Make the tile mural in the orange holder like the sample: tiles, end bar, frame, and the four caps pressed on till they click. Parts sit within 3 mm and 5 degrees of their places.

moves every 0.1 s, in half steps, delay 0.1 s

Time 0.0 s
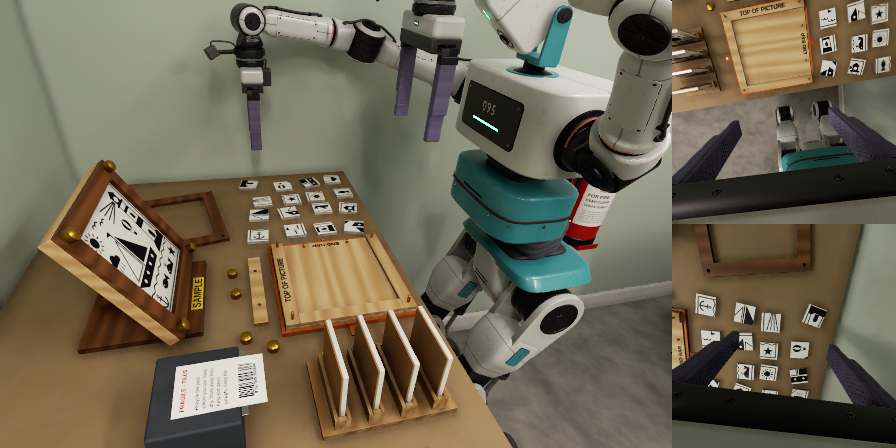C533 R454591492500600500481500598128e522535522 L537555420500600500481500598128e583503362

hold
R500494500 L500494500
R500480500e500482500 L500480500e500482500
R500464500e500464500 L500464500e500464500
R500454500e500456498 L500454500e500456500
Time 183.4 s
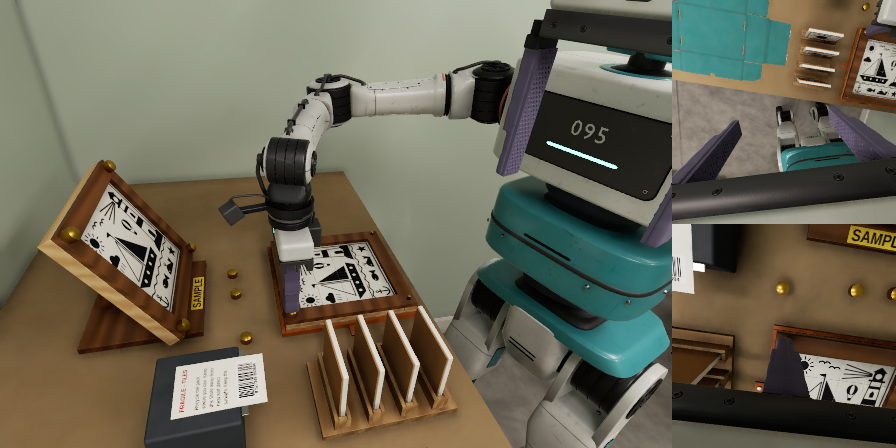C533 R485622374499600499478501598000e499554448 L552541328499600500451500587128e614488287

R500536502
hold
hold
R500510502
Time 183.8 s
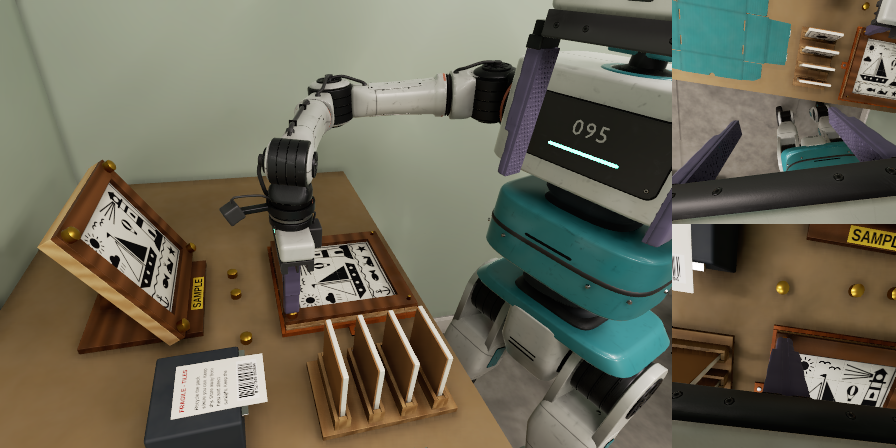C533 R485622374499600499478501598000e499554448 L553542328499600500451500587128e614488287

R500488502501500498530
R500482500
hold
hold
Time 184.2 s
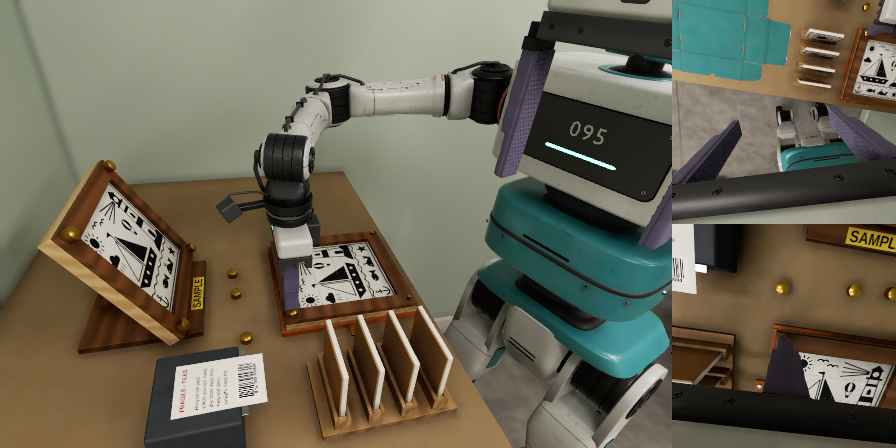C533 R485620374500600500478500598000e499554448 L552542327500600500451500587128e614489287

hold
hold
hold
hold
R500506500
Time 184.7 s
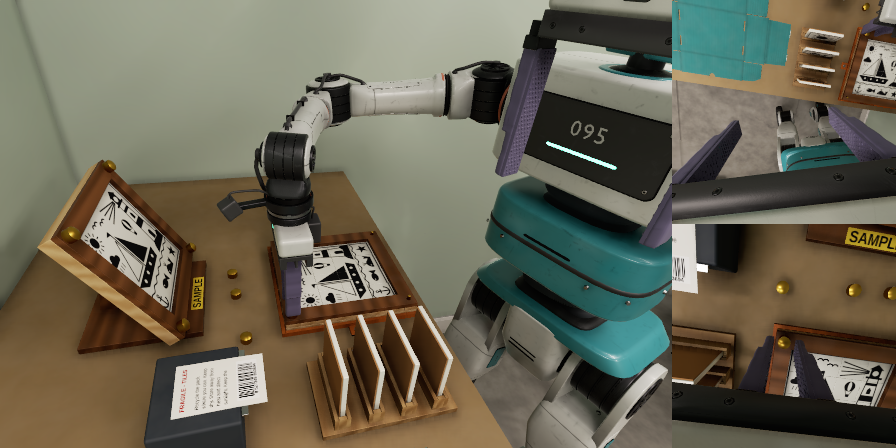C533 R485620374500600500478500598030e499553448 L552542327500600500451500587128e614488287

R500518500
R500528500e500502500
R500524500e500502500
R500512500
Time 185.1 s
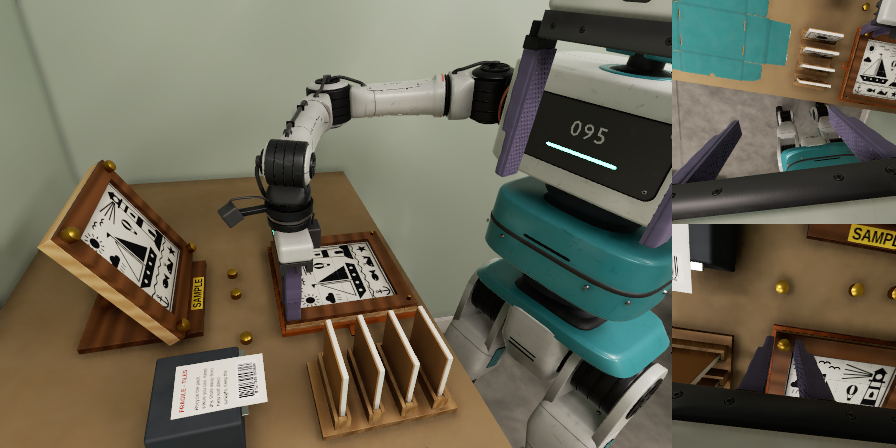C533 R485623374500600500478500598030e499554448 L552542327500600500451500587128e614489287

R500506500
hold
hold
R500500500500500500470
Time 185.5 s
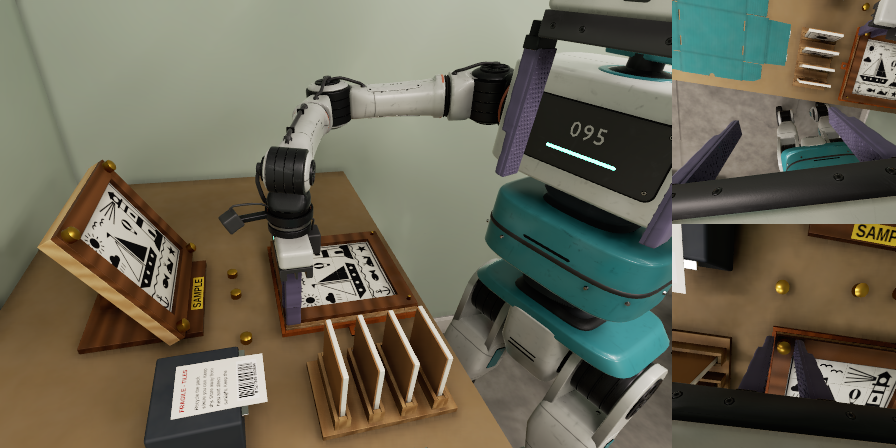C533 R485625374500600500478500598030e499555448 L552542327500600500451500587128e614489287

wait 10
R500496500
hold
hold
hold
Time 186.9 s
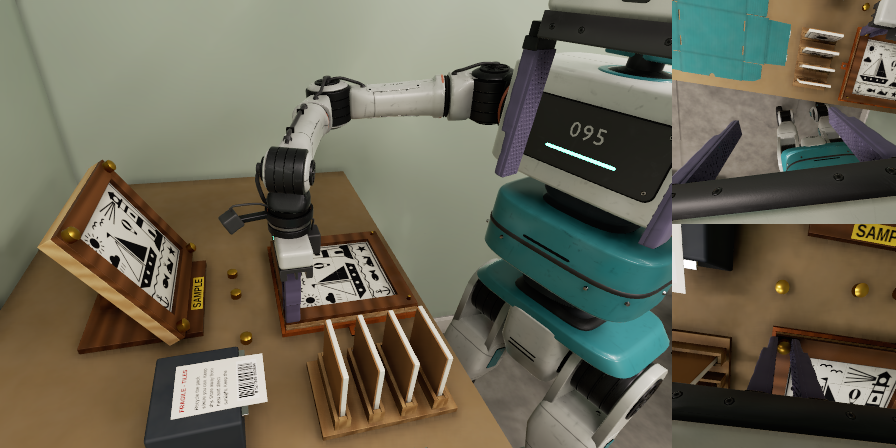C533 R485625374500600500478500598019e499555448 L552542327500600500451500587128e614489287

R500496500500500500511
hold
hold
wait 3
R500492500
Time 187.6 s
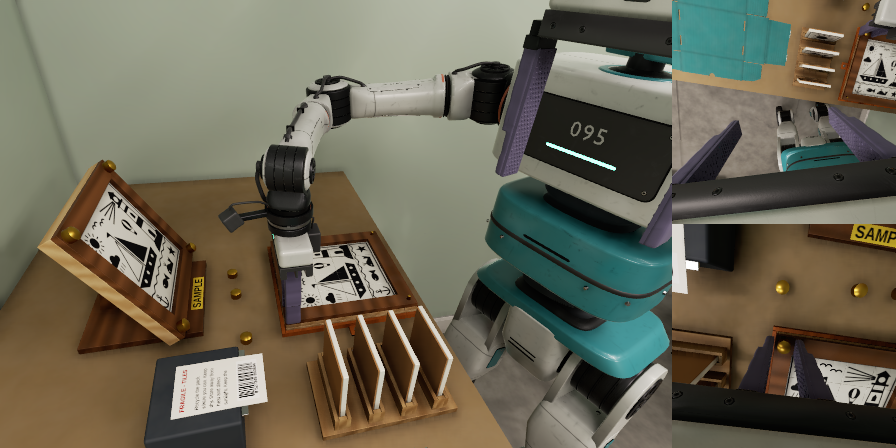C533 R485624374500600500478500598030e499554448 L552542327500600500451500587128e614489287

R500476500
R486466510
R462466528
R439476542
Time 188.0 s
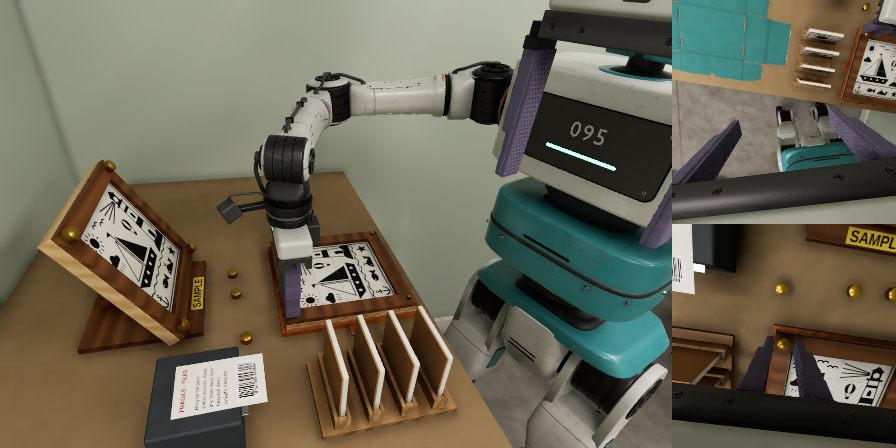C533 R484620375500600500478500598030e499553448 L552542327500600500451500587128e614489287

R426490552
R423504555
R425520554
R434532548
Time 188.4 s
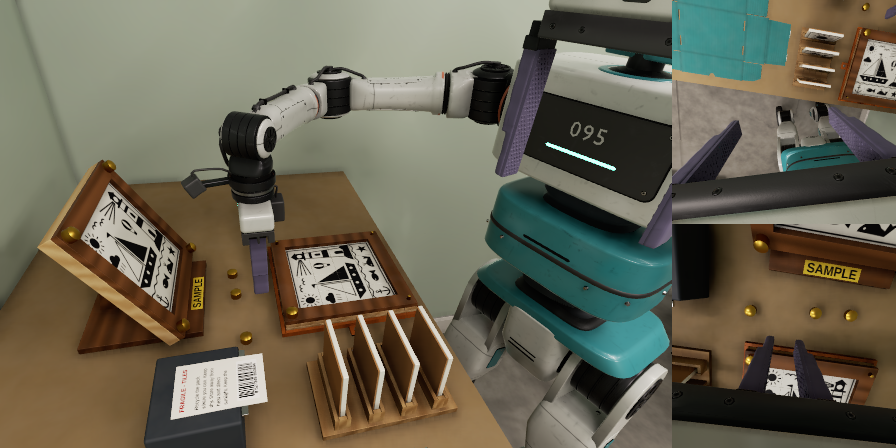C533 R469617385501600500478500598030e500551454 L552542327500600500451500587128e614489287

R447536536e500504502
R466528521
R485512508
hold
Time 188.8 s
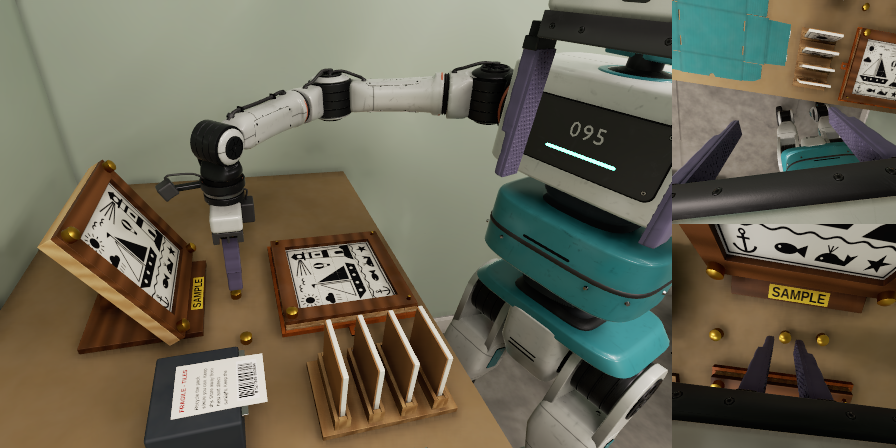C533 R457624393501600500478500598030e500553454 L552542327500600500451500587128e614489287

hold
hold
hold
R500516500
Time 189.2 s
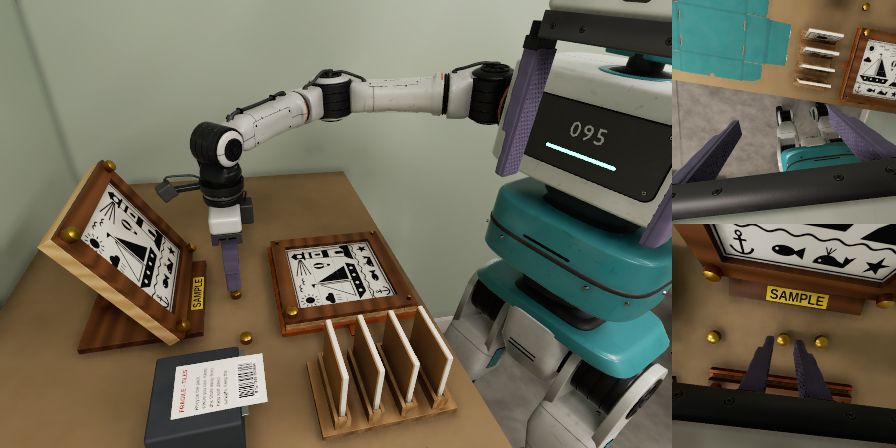C533 R457624393500600500478500598030e500553455 L552542327500600500451500587128e614489287

R502534500
R502536500
R502528500
R500516500
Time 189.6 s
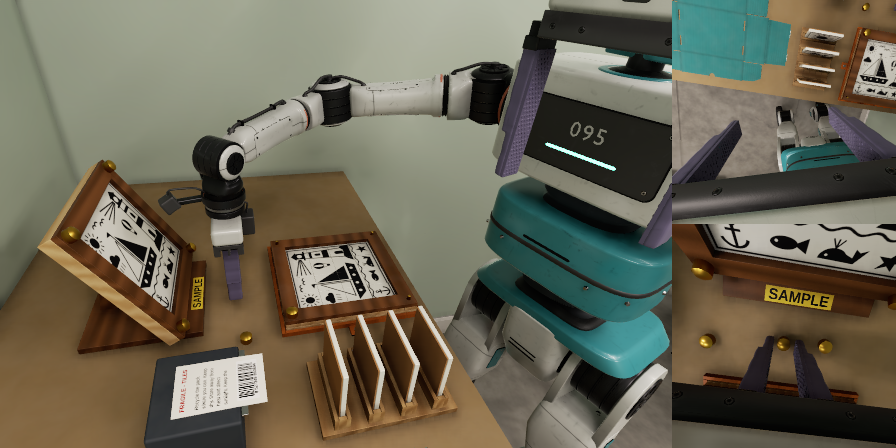C533 R457630393500600500478500598030e500555454 L552542327500600500451500587128e614489287

R500510500
hold
hold
R500500500500502502470
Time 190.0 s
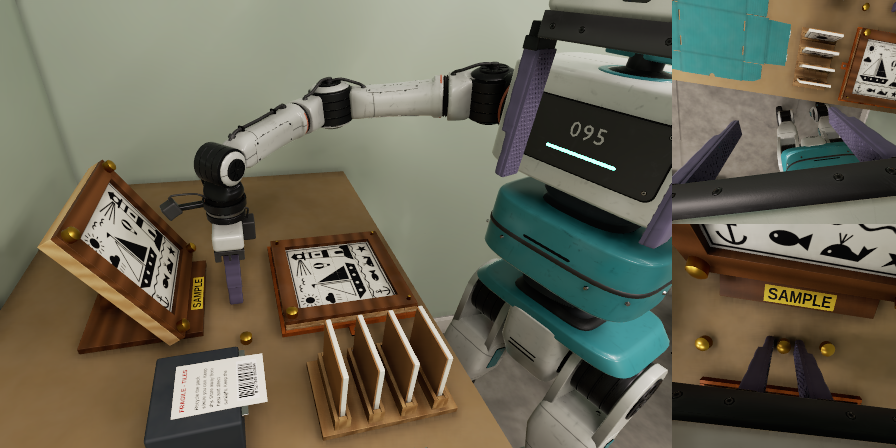C533 R457632393500600500478500598030e500556454 L552542327500600500451500587128e614489287

hold
R500500500500500500500
hold
R500496500
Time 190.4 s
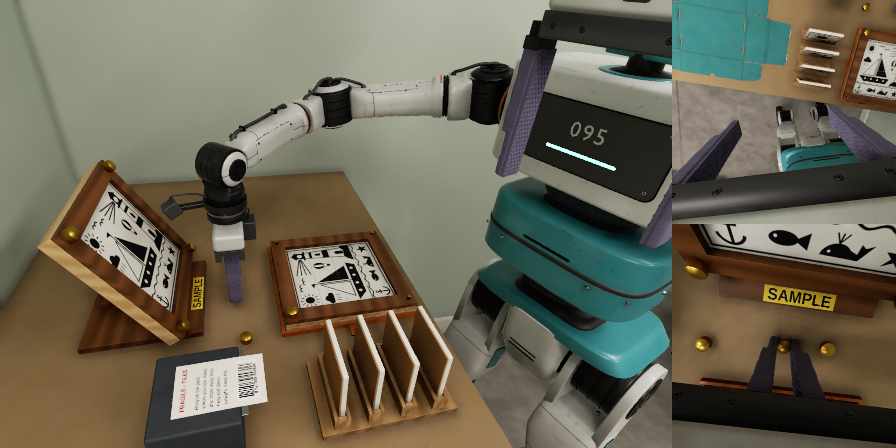C533 R457632393500600500479500598019e501556454 L552542327500600500451500587128e614489287

R500482500
R501466504
R511454526
R522448554
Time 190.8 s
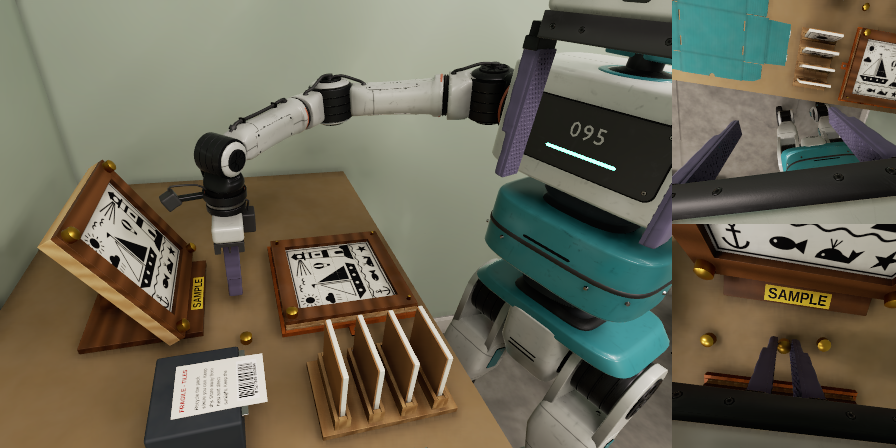C533 R457627394500600500479500598019e500555455 L552542327500600500451500587128e614489287

R531446573
R536450584
R538468592
R540492593
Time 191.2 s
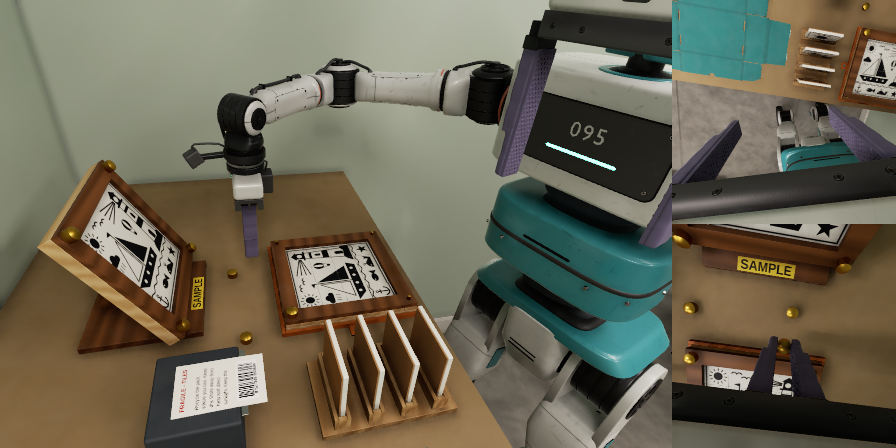C533 R464616411499600500479500598019e505551471 L552542327500600500451500587128e614489287

R535512580e542494570
R525520560e533492549
R514516531
hold
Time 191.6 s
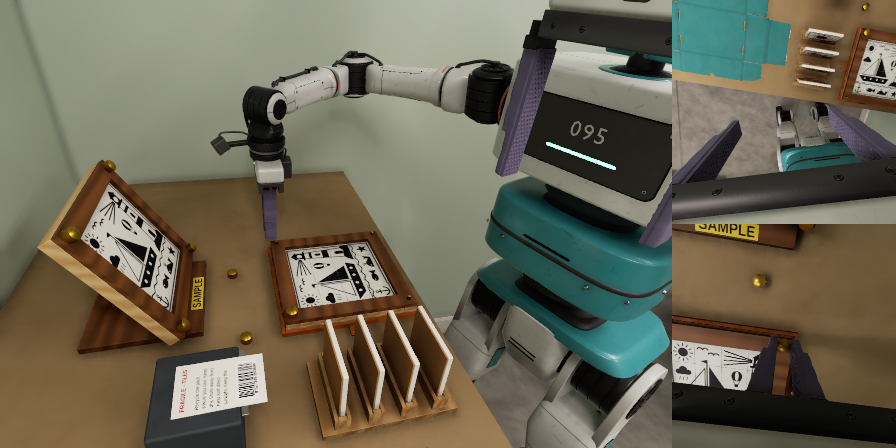C533 R471619427500600500479500598019e514549487 L552542327500600500451500587128e614489287

hold
hold
R509512502
R517524504
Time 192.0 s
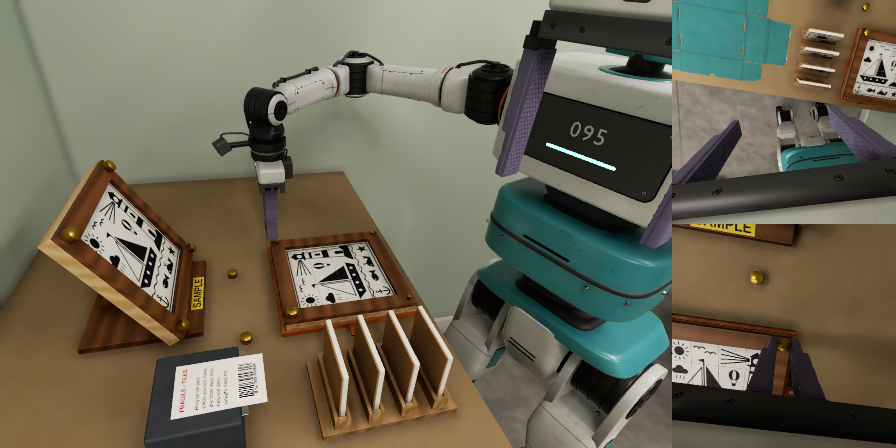C533 R471619427500600500479500598019e515549488 L552542327500600500451500587128e614489287

R514522505
R505514503
R500510500
R500508498
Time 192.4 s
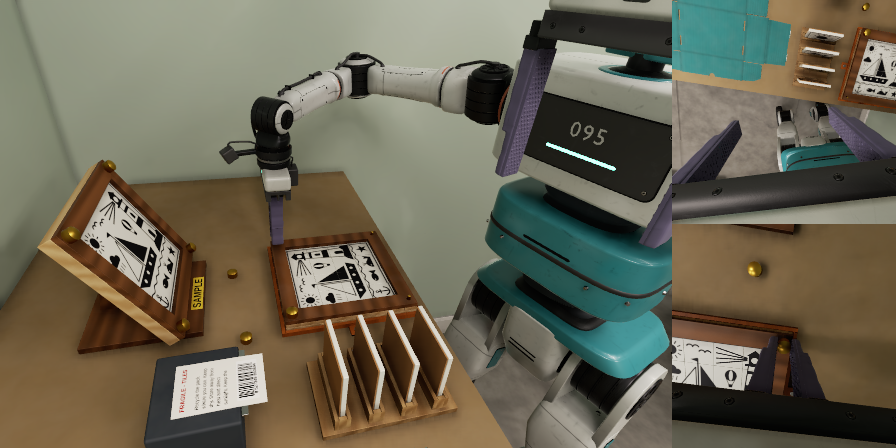C533 R473623428500600500479500598019e516550489 L552542327500600500451500587128e614489287

hold
R500502500
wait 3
R500502500500500500510
R500502500500500500508
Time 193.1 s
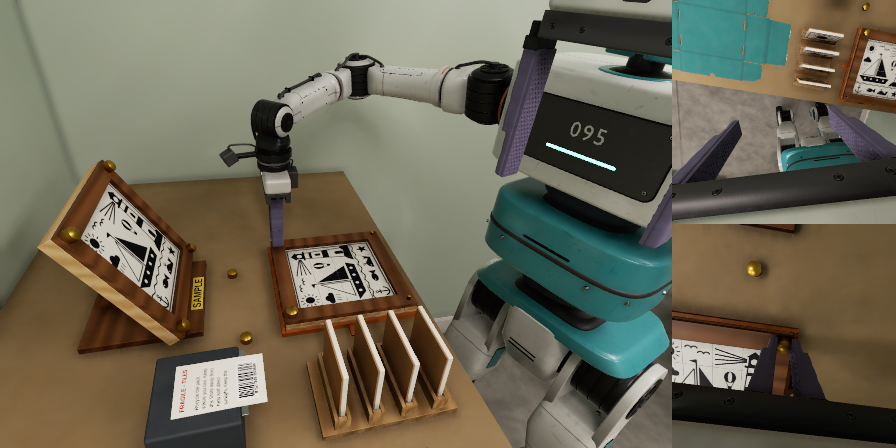C533 R473624427500600500479500598019e516550489 L552542327500600500451500587128e614489287

hold
hold
hold
hold
